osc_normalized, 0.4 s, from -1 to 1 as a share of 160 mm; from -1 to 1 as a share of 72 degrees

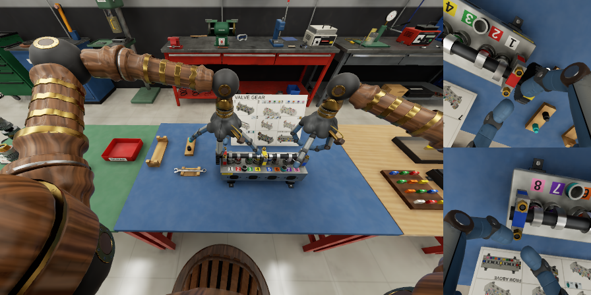R 628 -284 183, 0 0 -100, 45 89 0, 21, tips 0 -20 163, 145 0 158, 0 20 163, -146 0 158. L 537 78 206, 0 0 -100, -99 11 0, 21, tips 0 20 163, 146 0 157, 0 -20 163, -146 0 157. Base. Head 10 48. Camera 114 13 689, 65 12 -75, 18 -98 0

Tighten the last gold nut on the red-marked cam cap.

[0.000, 0.000, 0.000, 0.000, 0.000, 0.000, 0.79, 0.000, 0.000, 0.000, 0.000, 0.000, 0.000, 0.000, 0.000, 0.000, 0.000, 0.000, 0.000, 0.100, -0.002, 0.003, -0.005, 0.001, 0.483, 0.79, 0.000, 0.000, 0.000, 0.000, 0.000, 0.000, 0.000, 0.000, 0.000, 0.000, 0.000, 0.000, 0.000, 0.000, 0.000, 0.000, 0.000]
